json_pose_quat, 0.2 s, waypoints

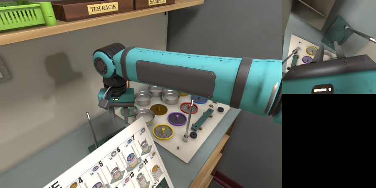R 663 256 1009, 0 0 -100, 54 84 0, 34. Base. Camera 252 413 1407, 71 -43 -56, -54 -84 -3
{"arm": {"position": [0.663, 0.256, 1.009], "rotation": [0.001, -0.284, -0.959, -0.001], "gripper": 0.034}, "base": [0.000, 0.000, 0.000]}

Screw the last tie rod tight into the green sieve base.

{"arm": {"position": [0.654, 0.230, 1.012], "rotation": [0.002, -0.039, -0.999, -0.001]}}
